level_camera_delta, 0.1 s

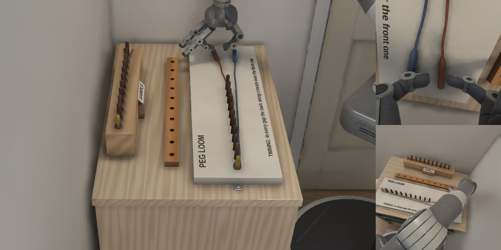R 134 998 1693, 0 100 0, -98 0 -19, 29, tips 0 -27 158, 30 125 157, 0 25 160, -30 124 157. Base. Camera 1862, 2 62 78, 100 -2 0

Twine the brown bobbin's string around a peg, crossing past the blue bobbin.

R496511499501499501495t500505500i500500500m500496501r500500500 B500500500
